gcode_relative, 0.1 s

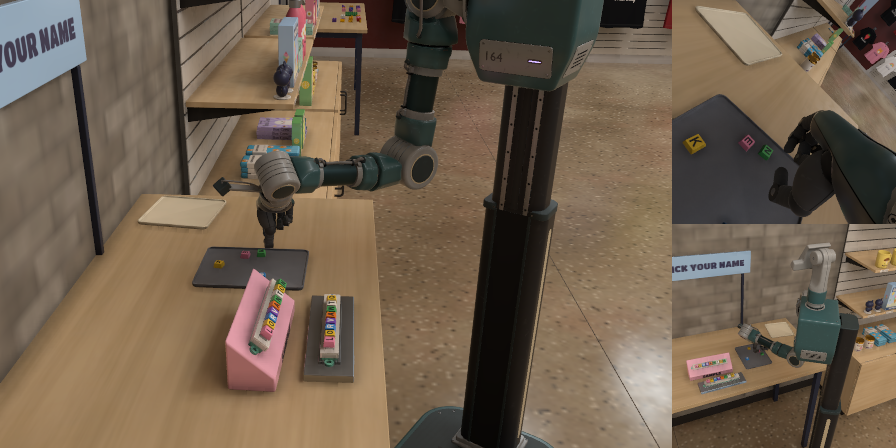R 309 -392 45, -4 -4 -100, -74 -67 6, 10, tips 17 29 107, 17 65 108, 6 43 74, -10 40 66, -22 39 59. Base. Camera 1329 456 678, -76 -51 -41, -56 83 2

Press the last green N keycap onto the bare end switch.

G91 G1 X-2.1 Y-4.2 Z-7.7 A0.0 B-0.3 C-1.5 S10.2
